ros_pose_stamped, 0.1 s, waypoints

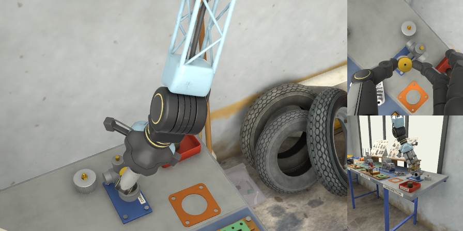R 769 -152 129, 35 -28 -90, -51 -86 7, 28, tips 0 -27 175, 30 95 176, 0 25 177, -30 95 176. Camera 803 567 1045, -13 -68 -72, -98 19 -1
pose: {position: {x: 0.7693, y: -0.1524, z: 0.1290}, orientation: {x: 0.940, y: -0.252, z: 0.210, w: 0.091}}
gripper: {position: 0.0285}
thumb: {thumb_x: 0.0000, thumb_y: -0.0271, thumb_z: 0.1754}
index: {index_x: 0.0303, index_y: 0.0953, index_z: 0.1759}
middle: {middle_x: 0.0000, middle_y: 0.0246, middle_z: 0.1775}
ring: {ring_x: -0.0303, ring_y: 0.0946, ring_z: 0.1764}

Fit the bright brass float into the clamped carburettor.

pose: {position: {x: 0.7687, y: -0.1516, z: 0.1189}, orientation: {x: 0.941, y: -0.248, z: 0.213, w: 0.087}}
gripper: {position: 0.0141}
thumb: {thumb_x: 0.0000, thumb_y: -0.0138, thumb_z: 0.1706}
index: {index_x: 0.0303, index_y: 0.0949, index_z: 0.1761}
middle: {middle_x: 0.0000, middle_y: 0.0047, middle_z: 0.1704}
ring: {ring_x: -0.0303, ring_y: 0.0949, ring_z: 0.1760}
